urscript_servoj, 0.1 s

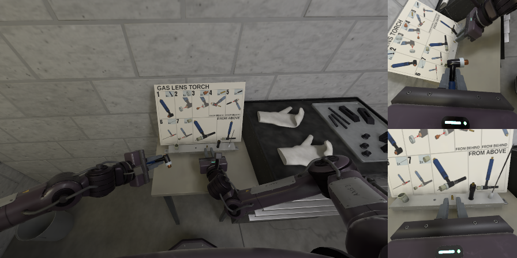R joints 54 33 -121 99 70 -55 -128, 523 -95 45, 94 4 -34, 5 -100 1, 18. L joints 27 77 -63 132 -9 -17 -168, 435 113 136, 59 -60 -54, -75 -15 -64, 13. Torso joints 803. Base. Camera 133 -3 651, 66 -4 -75, -6 -100 0
servoj([0.9343, 0.5747, -2.1176, 1.7342, 1.2248, -0.9633, -2.2383]) # right
rq_move(214) # right
servoj([0.4680, 1.3524, -1.0965, 2.3096, -0.1488, -0.2888, -2.9265]) # left
rq_move(226) # left
set_torso([0.803])
set_base([0.000, 0.000, 0.0000])

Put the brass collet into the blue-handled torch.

servoj([0.9340, 0.5735, -2.1085, 1.7206, 1.1987, -0.9607, -2.2169]) # right
rq_move(254) # left
